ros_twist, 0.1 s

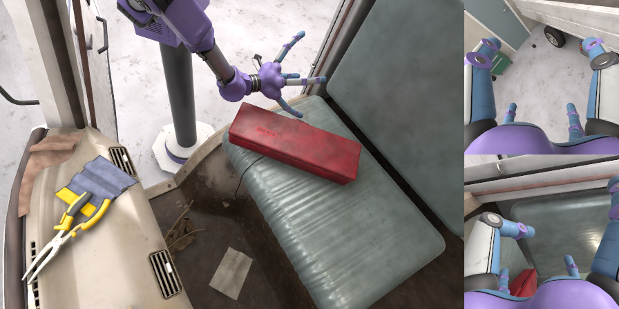R 617 -180 141, 78 62 -6, 52 -60 61, 109, tips 0 -31 163, 140 0 161, 0 97 179, -139 0 161. L 472 685 491, 73 42 -54, 57 -80 15, 195, tips 0 110 179, 110 0 179, 0 -110 179, -110 0 179. Camera 580 -965 817, -11 49 -86, 93 35 8

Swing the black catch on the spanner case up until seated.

right_twist: {linear: {x: 0.009, y: -0.024, z: -0.054}, angular: {x: 0.00, y: 0.00, z: 0.00}}
right_gripper: {position: 0.109}
right_thumb: {thumb_x: 0.000, thumb_y: 0.000, thumb_z: 0.000}
right_index: {index_x: 0.000, index_y: 0.000, index_z: 0.000}
right_middle: {middle_x: 0.000, middle_y: 0.000, middle_z: 0.000}
right_ring: {ring_x: 0.000, ring_y: 0.000, ring_z: 0.000}
left_twist: {linear: {x: 0.000, y: -0.001, z: 0.000}, angular: {x: 0.00, y: 0.00, z: 0.00}}
left_gripper: {position: 0.195}
left_thumb: {thumb_x: 0.000, thumb_y: 0.000, thumb_z: 0.000}
left_index: {index_x: 0.000, index_y: 0.000, index_z: 0.000}
left_middle: {middle_x: 0.000, middle_y: 0.000, middle_z: 0.000}
left_ring: {ring_x: 0.000, ring_y: 0.000, ring_z: 0.000}
